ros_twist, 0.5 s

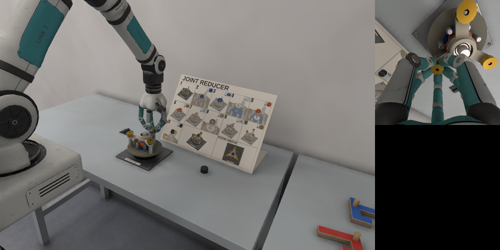R 577 -9 97, 0 -1 -100, 4 100 -1, 19, tips 0 -18 146, 17 -5 146, 10 14 146, -9 15 146, -17 -5 146. Base. Camera -175 -571 565, 79 43 -43, 50 -86 5

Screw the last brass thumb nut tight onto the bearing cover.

twist: {linear: {x: -0.001, y: 0.001, z: 0.000}, angular: {x: 0.00, y: -0.01, z: -1.99}}
gripper: {position: 0.005}
thumb: {thumb_x: 0.000, thumb_y: 0.000, thumb_z: 0.000}
index: {index_x: 0.000, index_y: 0.000, index_z: 0.000}
middle: {middle_x: 0.000, middle_y: 0.000, middle_z: 0.000}
ring: {ring_x: -0.003, ring_y: -0.001, ring_z: 0.001}
little: {little_x: 0.000, little_y: 0.000, little_z: 0.000}
cmd_vel: {linear: {x: 0.000, y: 0.000}, angular: {z: 0.000}}
